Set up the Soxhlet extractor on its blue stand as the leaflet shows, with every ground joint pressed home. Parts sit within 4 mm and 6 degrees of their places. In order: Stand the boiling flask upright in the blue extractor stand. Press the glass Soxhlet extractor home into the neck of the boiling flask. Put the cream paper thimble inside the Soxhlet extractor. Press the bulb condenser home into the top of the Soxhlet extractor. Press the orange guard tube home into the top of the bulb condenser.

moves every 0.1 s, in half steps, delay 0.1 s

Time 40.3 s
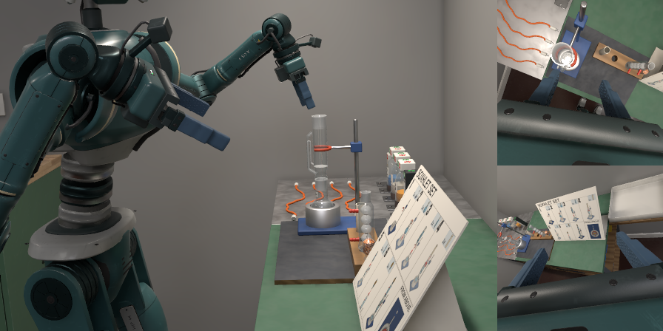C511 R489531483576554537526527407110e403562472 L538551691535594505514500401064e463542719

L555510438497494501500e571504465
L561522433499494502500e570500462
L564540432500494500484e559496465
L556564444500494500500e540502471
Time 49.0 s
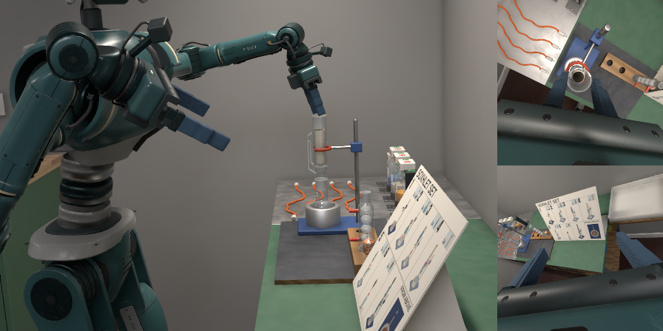C511 R489531483576554537526527407110e403562472 L544557703532594506521499402037e458521724

hold
hold
L497482491501502498525
L495466478
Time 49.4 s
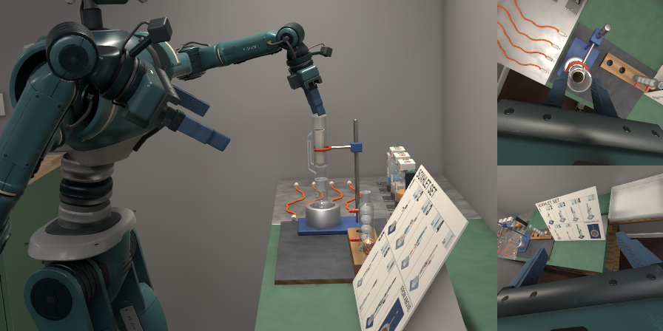C511 R489531483576554537526527407110e403562472 L544557703532594506521499402037e458521724

L506478447499506497500
L521500418501510496500
L527514405501510496500
L528518403501508496500
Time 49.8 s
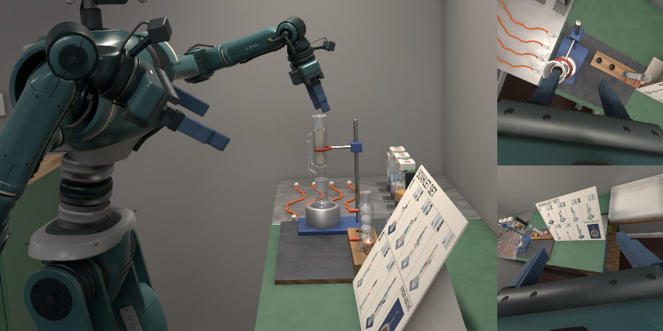C511 R489531483576554537526527407110e403562472 L547554689535593505516499401062e463523722

L525524404501508496500e555520474
L522530404501508496500
L519538409501508496500
L516546410499506497500
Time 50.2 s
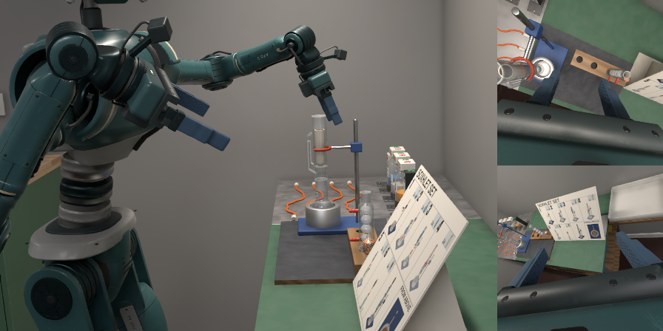C511 R489531483576554537526527407110e403562473 L552559668538592503510500400062e476528716

L513554415499504497500
L511560418
L507564423498502499500
L507568428
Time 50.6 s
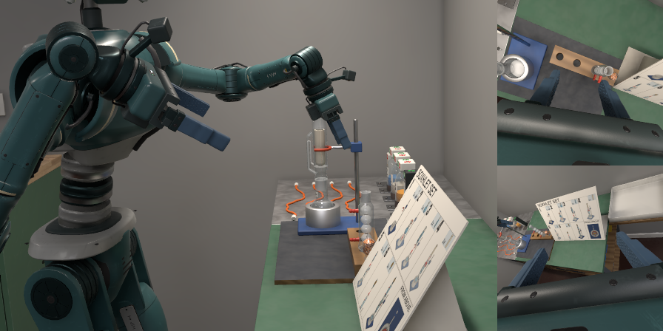C511 R489531483576554537526527407110e403562473 L555571650540592502507499400062e486536707

L505568431
L504564436
L504548450
L503532466
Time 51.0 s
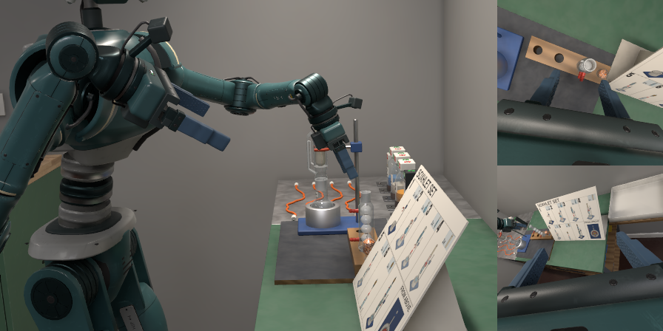C511 R489531483576554537526527407110e403562473 L556586635540592502507499400062e493544698

L501516484
hold
hold
hold
L507522500
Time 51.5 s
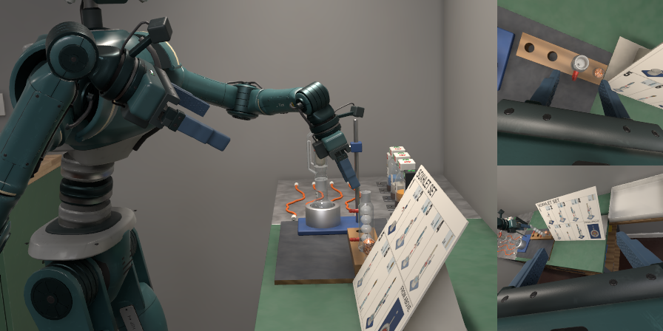C511 R489531483576554537526527407110e403562473 L556589632540592502507499400062e495547694

L516544501500500500491
L522556503
L524560504
L522560503
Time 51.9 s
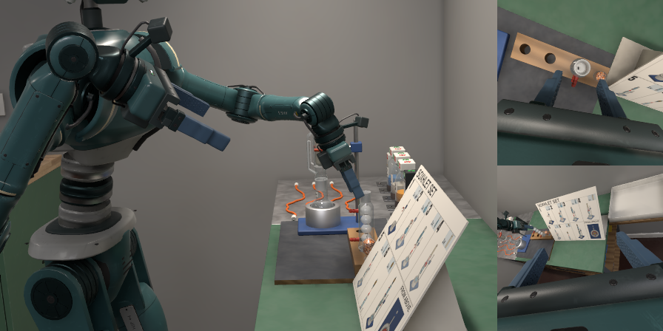C511 R489531483576554537526527407110e403562473 L559597632540592502507499400053e495550693

L519552500e503512488
L518542502
L516534501
L507522500
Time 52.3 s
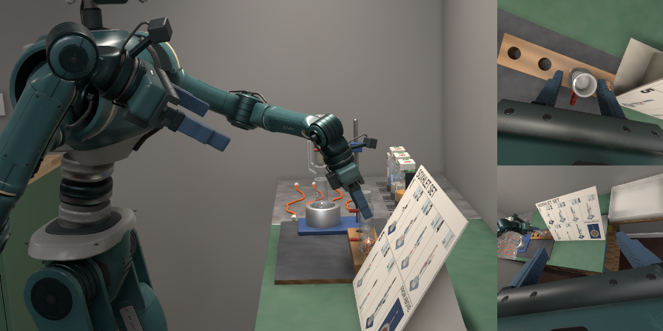C511 R489531483576554537526527407110e403562473 L564608633540592502507499400053e495553690

hold
hold
L500498500500500500460
L500500500500500500460
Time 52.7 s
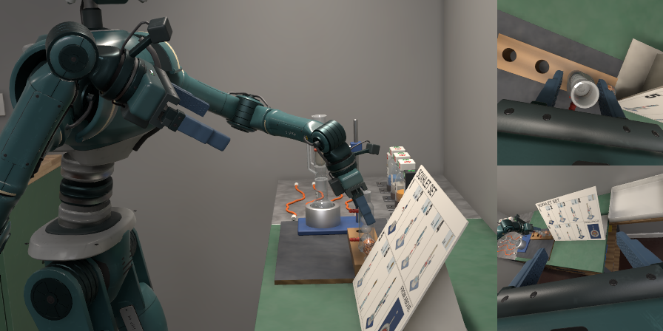C511 R489531483576554537526527407110e403562472 L565611632540592502507499400053e495554689

L500500500500500500460
L500500500500500500462
hold
hold
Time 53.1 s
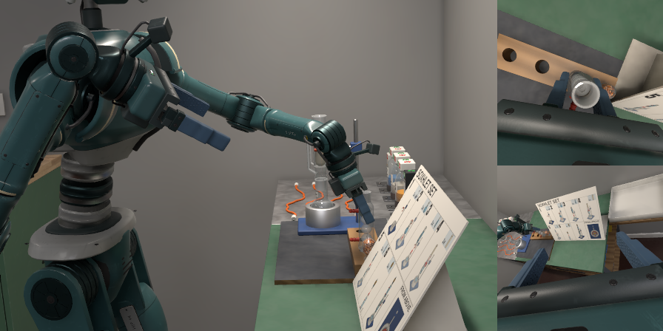C511 R489531483576554537526527407110e403562472 L565611632540592502507499400035e495554689

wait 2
L500474500
L502448501
L502424501
L499414502
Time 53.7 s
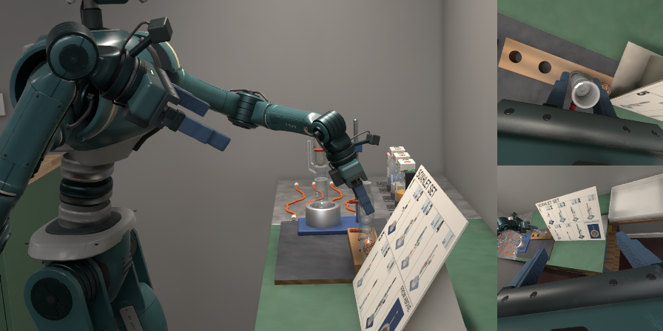C511 R489531483576554537526527407110e403562472 L565604633540592502507499400035e496552690

L499400504
L500392512
L497392519
L495392526
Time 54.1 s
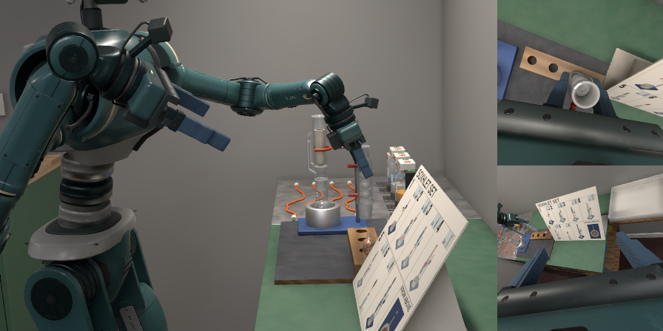C511 R489531483576554537526527407110e403562472 L565581634540592501507499400035e497544692

L495394530
L492394533
L491398539
L489402546
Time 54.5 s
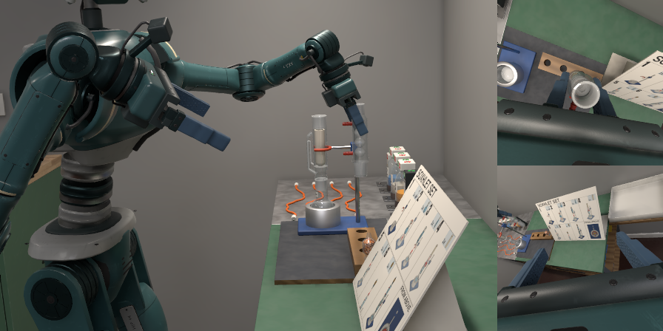C511 R489531483576554537526527407110e403562472 L563558641540592501507499400035e498535696

L486408558
L484414568
L480426578
L476438587
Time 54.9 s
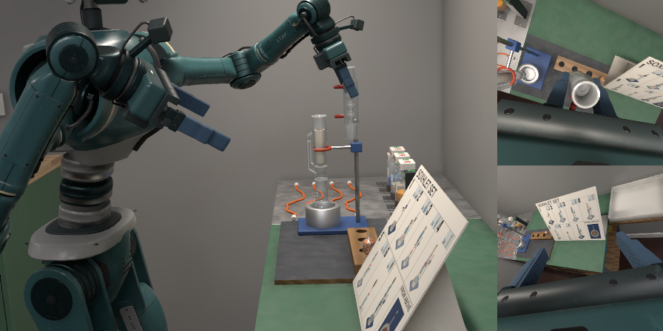C511 R489531483576554537526527407110e403562472 L559538655540592501506498400035e494526702

L473454595
L472466601
L472480604
L471492606
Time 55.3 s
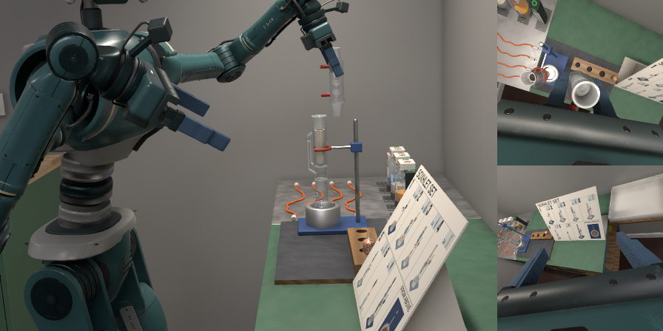C511 R489531483576553537526527407110e403562473 L553529676540591501506498400035e484522711

L470500604
L471502598
L478502577502498501500
L486500551
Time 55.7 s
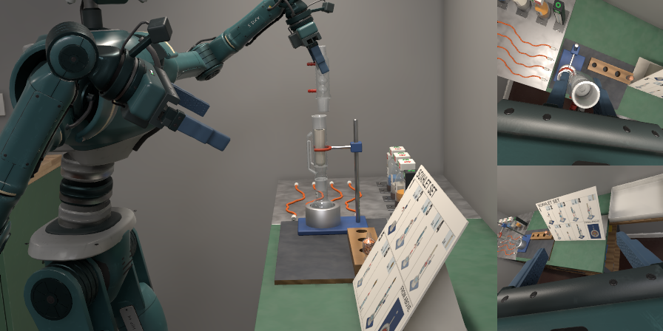C511 R489531483576553537526527407110e403562473 L547529698540592501507498400035e468521720

L493500524
L497500508
hold
hold
L498504499
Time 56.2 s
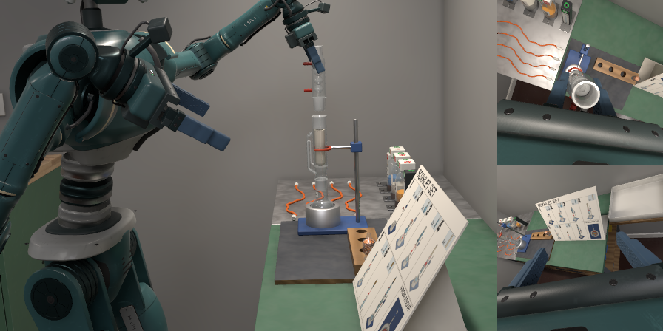C511 R489531483576554537526527407110e403562472 L546529703540592502507499400035e464520722

L498508499
L498510499498500499500
L498512499
L497518501
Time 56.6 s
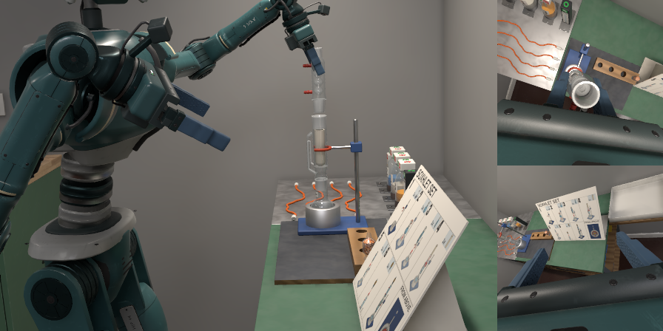C511 R489531483576554537526527407110e403562472 L545531703540592502507499400035e463520722

L498526499
L500532500
L500536500
L498532499
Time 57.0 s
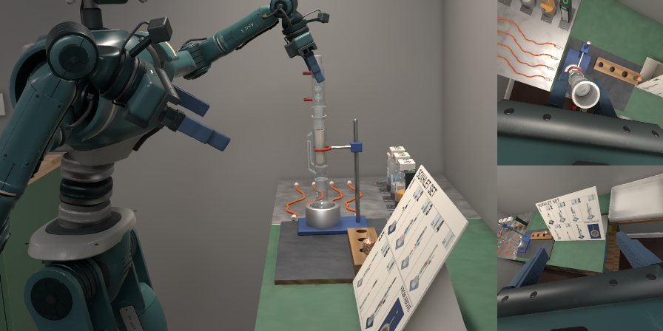C511 R489531483576554537526527407110e403562472 L545536703540591502507499400035e460520723

L497526501
L499522502
L500522500
L500524500
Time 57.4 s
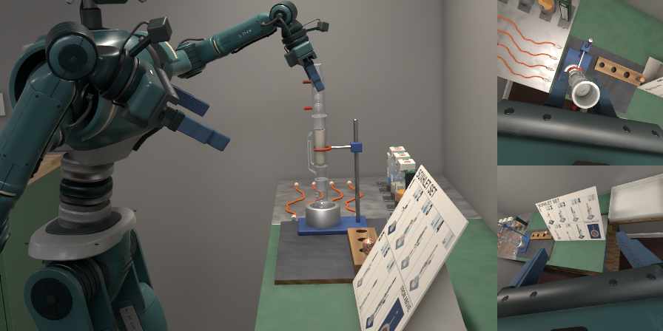C511 R489531483576553537526527407110e403562473 L545541703541591501507498400035e457520724

hold
hold
hold
hold
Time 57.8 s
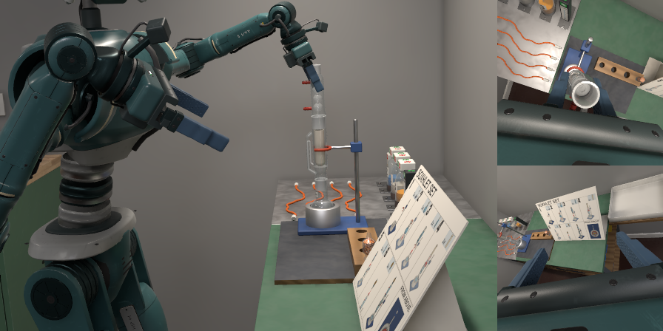C511 R489531483576553537526527407110e403562473 L545541703542591502507498400035e456519724

L504522501499502504500
hold
hold
hold
